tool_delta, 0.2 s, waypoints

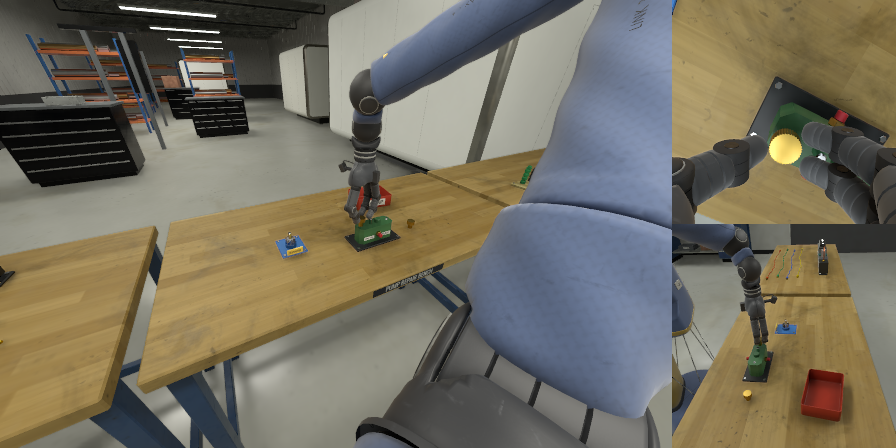R 79 366 654, 0 100 1, 65 -1 76, 27, tips 0 -25 176, 15 24 178, -15 24 178. Camera 474, 0 52 85, 100 0 0

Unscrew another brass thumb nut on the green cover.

R501498500500499545503t500498500i500502500m500501500
